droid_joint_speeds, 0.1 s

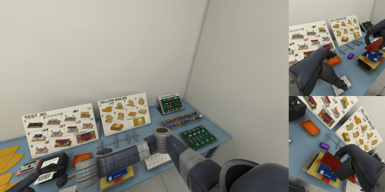R joints -5 62 -83 95 26 -106 85, 402 77 150, -3 -13 -99, 100 0 -3, 36, tips 15 20 124, 24 71 126, 6 72 126, -10 43 56, -22 42 51. L joints 100 38 -77 95 89 -77 -27, 410 305 148, 0 -56 -83, -94 28 -19, 96, tips 15 12 123, 21 -106 124, 4 -106 125, -13 -107 122, -28 -104 102. Torso joints 651. Base. Camera 113 -25 715, 80 -30 -52, -35 -94 0

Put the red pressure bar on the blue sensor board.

[-0.06, 0.01, 0.01, -0.03, 0.00, -0.02, 0.02, 0.78, 0.000, 0.000, 0.000, 0.000, 0.000, 0.000, 0.000, 0.000, 0.000, 0.000, 0.000, 0.000, 0.000, 0.000, 0.000, 0.03, 0.00, 0.01, -0.03, 0.03, -0.03, -0.04, 0.00, 0.000, 0.000, 0.000, 0.000, 0.000, 0.000, 0.000, 0.000, 0.000, 0.000, 0.000, 0.000, 0.000, 0.000, 0.000, 0.000, 0.003, -0.006, 0.00]
